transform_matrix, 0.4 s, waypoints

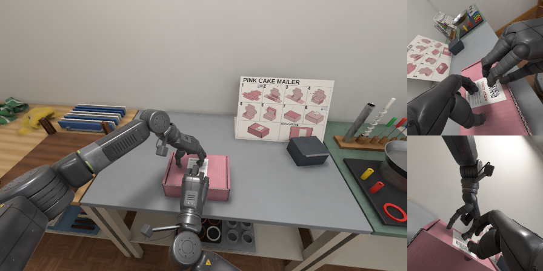R 457 11 878, 81 -14 -57, 56 -9 82, 19, tips 16 30 124, 24 64 126, 6 63 125, -10 41 65, -22 39 59. L 534 25 856, 0 6 -100, -12 99 6, 53, tips 15 -13 125, 24 -80 125, 6 -81 125, -10 -41 66, -21 -39 60. Base. Head -3 39. Camera 98 -3 1382, 75 -4 -66, -5 -100 0
right matrix: 0.167 0.562 0.810 0.457 0.986 -0.094 -0.138 0.011 -0.002 0.822 -0.570 0.878; gripper: 0.019; thumb: 0.016 0.030 0.124; index: 0.024 0.064 0.126; middle: 0.006 0.063 0.125; ring: -0.010 0.041 0.065; little: -0.022 0.039 0.059
left matrix: -0.993 -0.122 0.002 0.534 -0.122 0.991 0.062 0.025 -0.010 0.061 -0.998 0.856; gripper: 0.053; thumb: 0.015 -0.013 0.125; index: 0.024 -0.080 0.125; middle: 0.006 -0.081 0.125; ring: -0.010 -0.041 0.066; little: -0.021 -0.039 0.060
base: 0.000 0.000 0.000
head: -0.051 0.679

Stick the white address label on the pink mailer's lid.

right matrix: 0.103 0.620 0.778 0.445 0.995 -0.056 -0.087 -0.040 -0.010 0.783 -0.622 0.909; gripper: 0.052; thumb: 0.015 0.013 0.125; index: 0.024 0.081 0.126; middle: 0.006 0.080 0.125; little: -0.021 0.040 0.059
left matrix: -0.992 -0.125 -0.012 0.533 -0.126 0.989 0.084 0.028 0.001 0.085 -0.996 0.861; gripper: 0.056; thumb: 0.015 -0.014 0.125; index: 0.024 -0.081 0.125; middle: 0.006 -0.087 0.127
